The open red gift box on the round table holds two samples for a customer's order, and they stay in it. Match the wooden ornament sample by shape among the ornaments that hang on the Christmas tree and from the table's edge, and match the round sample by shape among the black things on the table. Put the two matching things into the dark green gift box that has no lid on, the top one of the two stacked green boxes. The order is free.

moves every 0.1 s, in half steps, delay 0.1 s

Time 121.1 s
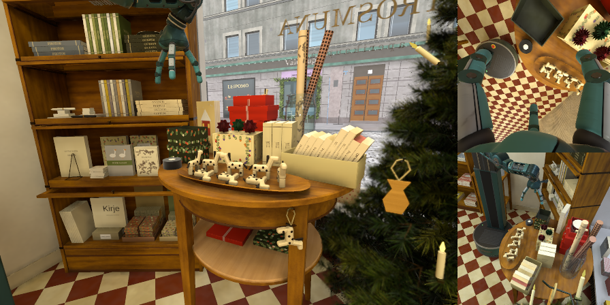C513 R456479439499600500590500456148t500416653i573542653m427542653e420425391

hold
R500506500500506500500t500506500i495497500m505497500
R501516504502512498500t500512500i490494500m510494500
R501530506504522499500t500511500i490494500m510494500
R501540506507530497500t500509500i491495500m509495500
R499546504507534497500t500506500i491495500m509495500
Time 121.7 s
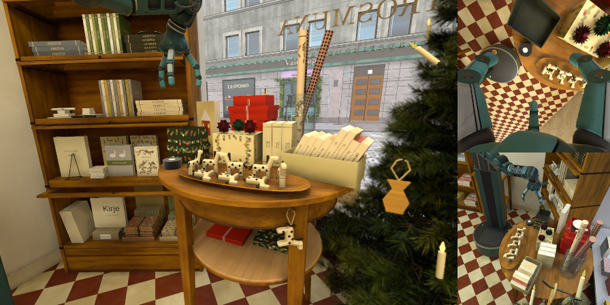C513 R456484440500600502583501445128t500427653i563536653m437536653e419431390

R495546503507536497500t500505500i491495500m509495500
R492544503507536497500t500505500i497498500m503498500
R488544500509536495500t500507500i497498500m503498500
R486544498509536495500t500499500
R484544496507536495500t500500501i492495500m508495500
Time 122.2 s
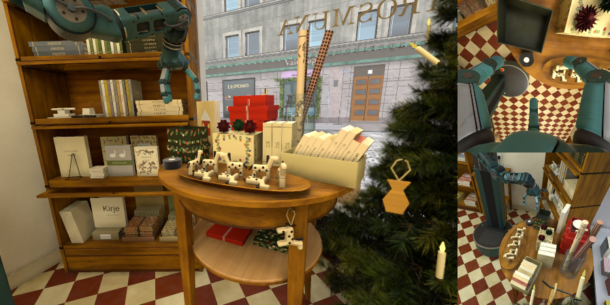C513 R454496441505600507560503420109t500437653i554531653m446531653e412451384

R481540491507536495500t500499500i499499500m501499500
R477540489509536495500t500505500i499500500m501500500
R474538486509536495500i497498500m503498500
R470536484509534495500t500509499i489494499m511494499
R468534481507534495500t500501500i499499500m501500500
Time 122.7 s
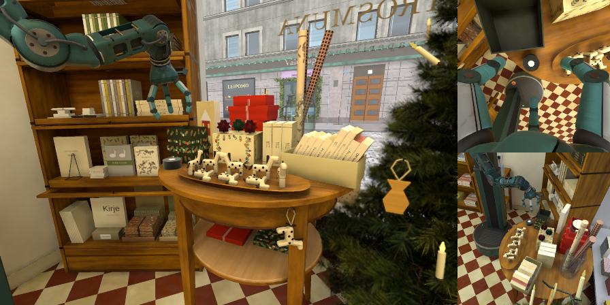C513 R449507438513599512530507405100t500439653i550529653m450529653e399469376

R467532479507534495500i504503500m495503500
R470524482507528495500t500497500m493504500
R478518485505520495500
R487510490503512496500
hold
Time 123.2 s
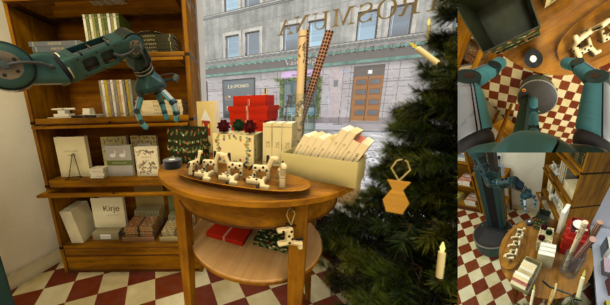C513 R442514434520597513506512401103t500440653i551530653m449530653e385481368

hold
hold
R500506500
R500516500e500516500
R500532500e502534500
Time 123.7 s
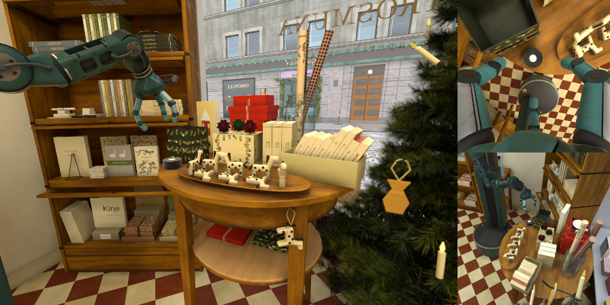C513 R441515434521597513505512401103t500440653i551530653m448530653e384481367

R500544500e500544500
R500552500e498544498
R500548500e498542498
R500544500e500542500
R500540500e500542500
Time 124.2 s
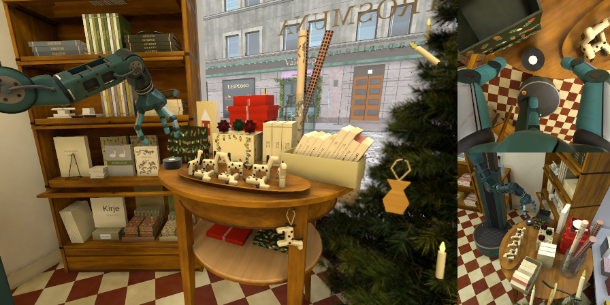C513 R441527434521597513505512401103t500440653i551530653m448530653e383492366

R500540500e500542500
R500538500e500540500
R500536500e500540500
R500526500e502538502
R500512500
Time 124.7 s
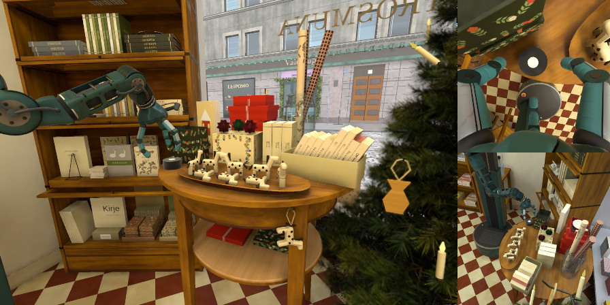C513 R441538434521597513505512401103t500440653i551530653m448530653e383503367

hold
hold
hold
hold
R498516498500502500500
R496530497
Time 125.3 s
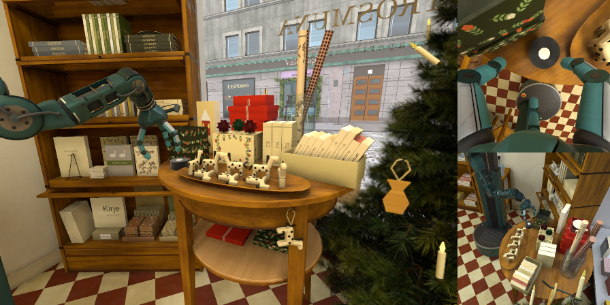C513 R441539434521597513505512401103t500440653i551530653m448530653e384506367

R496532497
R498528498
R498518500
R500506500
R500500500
